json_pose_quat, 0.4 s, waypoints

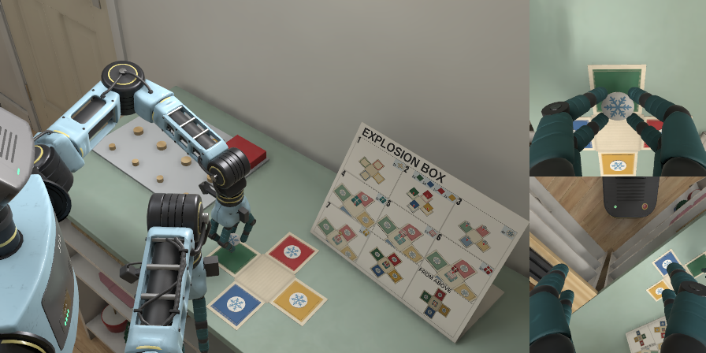R 334 -103 294, 0 0 -100, 0 100 0, 112, tips 19 -66 131, 19 66 131, -19 66 131, -19 -66 131. L 435 246 60, -1 1 -100, 77 63 0, 23, tips 18 19 131, 19 -20 130, -19 -19 130, -19 19 131. Base. Camera 366 -683 1121, 11 72 -68, 99 -15 0
{"right": {"position": [0.334, -0.103, 0.294], "rotation": [0.001, 0.000, -1.000, 0.001], "gripper": 0.112, "thumb": [0.019, -0.066, 0.131], "index": [0.019, 0.066, 0.131], "middle": [-0.019, 0.066, 0.131], "ring": [-0.019, -0.066, 0.131]}, "left": {"position": [0.435, 0.246, 0.060], "rotation": [0.005, -0.429, -0.903, -0.003], "gripper": 0.023, "thumb": [0.018, 0.019, 0.131], "index": [0.019, -0.020, 0.130], "middle": [-0.019, -0.019, 0.130], "ring": [-0.019, 0.019, 0.131]}, "base": [0.000, 0.000, 0.000]}

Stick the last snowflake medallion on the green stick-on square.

{"right": {"position": [0.333, -0.102, 0.294], "rotation": [0.001, 0.000, -1.000, 0.000]}, "left": {"position": [0.437, 0.243, 0.050], "rotation": [0.000, -0.427, -0.904, -0.002], "gripper": 0.020, "index": [0.019, -0.019, 0.130], "middle": [-0.019, -0.018, 0.130], "ring": [-0.019, 0.017, 0.130]}, "base": [0.000, -0.001, 0.000]}
